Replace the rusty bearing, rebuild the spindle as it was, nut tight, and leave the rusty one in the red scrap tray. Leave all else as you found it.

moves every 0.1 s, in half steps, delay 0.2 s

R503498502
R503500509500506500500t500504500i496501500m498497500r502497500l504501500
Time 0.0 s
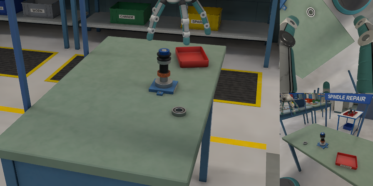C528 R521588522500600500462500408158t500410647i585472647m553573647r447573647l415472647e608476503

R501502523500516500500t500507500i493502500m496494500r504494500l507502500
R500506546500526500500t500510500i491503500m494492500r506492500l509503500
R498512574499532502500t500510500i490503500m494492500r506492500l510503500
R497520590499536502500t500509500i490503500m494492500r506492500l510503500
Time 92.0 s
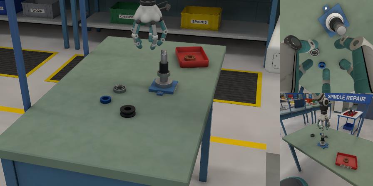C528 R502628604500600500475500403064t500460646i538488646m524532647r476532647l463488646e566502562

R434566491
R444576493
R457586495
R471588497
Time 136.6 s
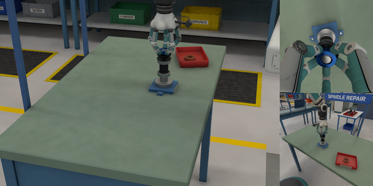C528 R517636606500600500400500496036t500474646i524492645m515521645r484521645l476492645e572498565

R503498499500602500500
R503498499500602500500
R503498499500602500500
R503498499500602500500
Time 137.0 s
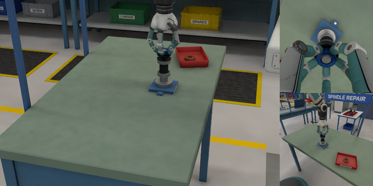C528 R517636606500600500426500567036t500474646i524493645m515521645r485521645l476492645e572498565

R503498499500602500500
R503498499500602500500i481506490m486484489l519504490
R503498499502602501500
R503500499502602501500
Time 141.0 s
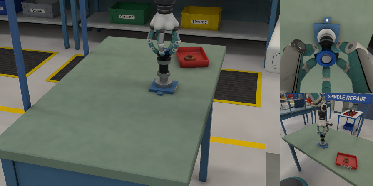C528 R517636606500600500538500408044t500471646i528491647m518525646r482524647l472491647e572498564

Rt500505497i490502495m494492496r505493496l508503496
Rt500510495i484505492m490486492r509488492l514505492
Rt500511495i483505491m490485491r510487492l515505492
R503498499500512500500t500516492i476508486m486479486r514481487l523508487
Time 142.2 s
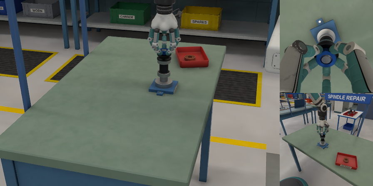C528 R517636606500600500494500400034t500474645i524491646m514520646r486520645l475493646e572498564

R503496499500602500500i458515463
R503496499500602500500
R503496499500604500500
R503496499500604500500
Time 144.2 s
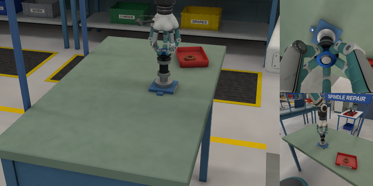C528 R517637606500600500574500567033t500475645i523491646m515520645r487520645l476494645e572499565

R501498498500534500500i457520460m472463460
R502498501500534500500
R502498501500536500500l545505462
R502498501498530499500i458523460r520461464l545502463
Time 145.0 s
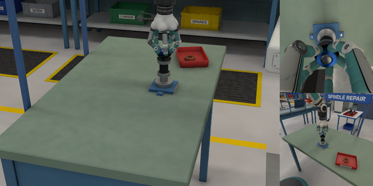C528 R517637606500600500596500527034t500475645i522487646m520516645r492523645l476498645e572499565

Rt500518491i474518483m481480485r510475485l528499485
R502498501498500499500t500499500i499500500m500499500r501499500l500506500
Ri500499500r500499500l498507500
R502498501500500500500t500499500i500499500m500499500r500499500l498506500
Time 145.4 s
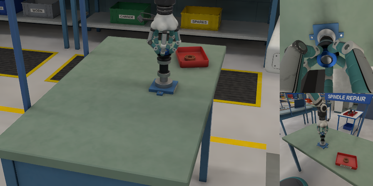C528 R517637606500600500596500527034t500475645i522487646m519517645r492523645l479487645e572499565

R504498501500498500500t500499500i500500499m500499499r500499499l499504499
Ri501500500m500500499l499503499
R503492499t500495500i505499500m502503499r497503499l495503499
R503480499t500489500i512500500m504511500r490507500l489501500
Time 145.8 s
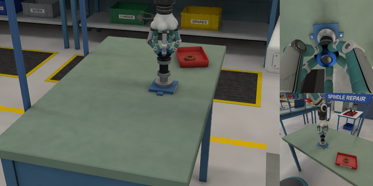C528 R517636606500600500596500529039t500473645i524486646m521518646r490525646l475491646e572499565

R503462499t500486500i515501499m505514500r485510500l485497500
R503444499t500491501i511501500m503511501r489507501l490495501
R502430501t500497501i506501500m501506501r494503501l495495501
R503424499t500500501
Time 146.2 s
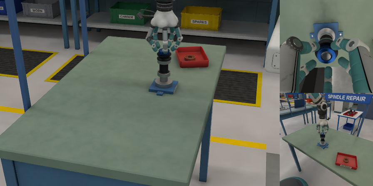C528 R517632606500600500596500529056t500463646i533486646m524527646r482530646l466493646e574496563

R503428499m499501500
R501438498l500499500
R500452500
R502470501
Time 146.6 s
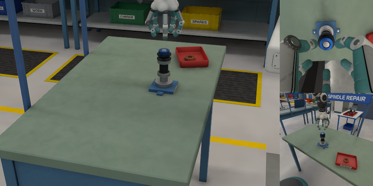C528 R517617606500600500596500529066t500459647i539487646m525533647r476533646l461488646e581490558

R502484501
R503492499
hold
hold
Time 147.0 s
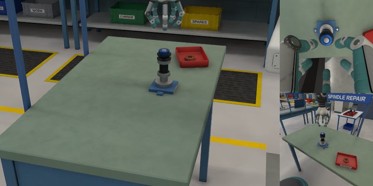C528 R517609606500600500596500529066t500459647i539487646m524533646r476533646l461488646e583487556

hold
hold
hold
hold
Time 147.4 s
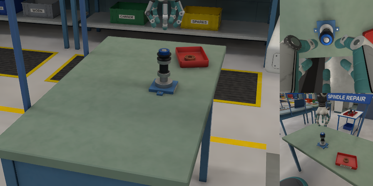C528 R517609606500600500596500529066t500459647i539487646m524533646r476533646l461488646e583487556

hold
hold
hold
hold
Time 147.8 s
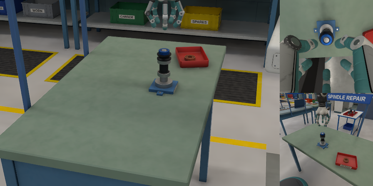C528 R517609606500600500596500529066t500459647i539487646m524533646r476533646l461488646e583487556

done
